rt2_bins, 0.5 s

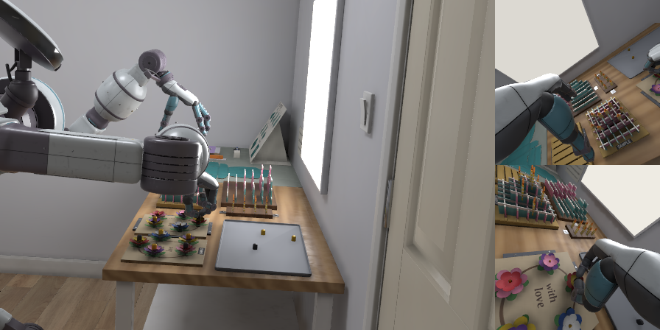R 600 273 35, 0 1 -100, 70 71 0, 0, tips 24 44 133, 27 70 136, 9 56 79. L 500 623 243, 0 0 -100, -100 0 0, 119, tips 21 14 152, 30 -130 154, 6 -130 154. Camera 742 -1548 538, -1 98 -18, 100 2 7

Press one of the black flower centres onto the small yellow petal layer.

0 128 128 126 128 128 128 255 128 128 128 128 128 128 128 128 128 128 128 128 128 128 128 0 128 128 128 128 128 128 128 128 128
